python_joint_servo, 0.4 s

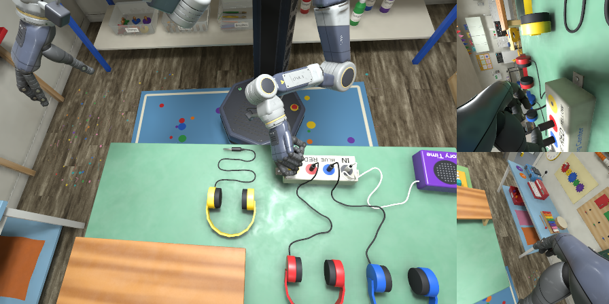R joints -27 96 45 56 -67 -92 2, 654 -194 367, 0 0 -100, 91 -41 0, 96, tips 15 -12 123, 21 106 124, 4 106 125, -13 107 122, -28 104 102. L joints 42 32 -68 100 -30 -98 2, 498 335 87, -10 81 -57, -99 -10 4, 22, tips 17 -21 107, 17 -72 107, 7 -44 74, -10 -41 65, -22 -40 59. Torso joints 521. Base. Camera 786 325 765, -31 -27 -91, -45 89 -11
right.servo_j([-0.476, 1.670, 0.790, 0.971, -1.176, -1.614, 0.027])
right.gripper.move(0.096)
right.move_thumb(0.015, -0.012, 0.123)
right.move_index(0.021, 0.106, 0.124)
right.move_middle(0.004, 0.106, 0.125)
right.move_ring(-0.013, 0.107, 0.122)
right.move_little(-0.028, 0.104, 0.102)
left.servo_j([0.742, 0.566, -1.187, 1.740, -0.525, -1.703, 0.041])
left.gripper.move(0.022)
left.move_thumb(0.017, -0.021, 0.107)
left.move_index(0.017, -0.072, 0.107)
left.move_middle(0.007, -0.044, 0.074)
left.move_ring(-0.010, -0.041, 0.065)
left.move_little(-0.022, -0.040, 0.059)
torso.move(0.521)
base.move(0.000, 0.000, 0.000)

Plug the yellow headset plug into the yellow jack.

left.servo_j([0.676, 0.622, -0.965, 1.839, -0.295, -1.779, 0.086])
left.move_index(0.017, -0.072, 0.108)
left.move_middle(0.007, -0.044, 0.073)
left.move_ring(-0.010, -0.040, 0.065)
left.move_little(-0.022, -0.039, 0.060)
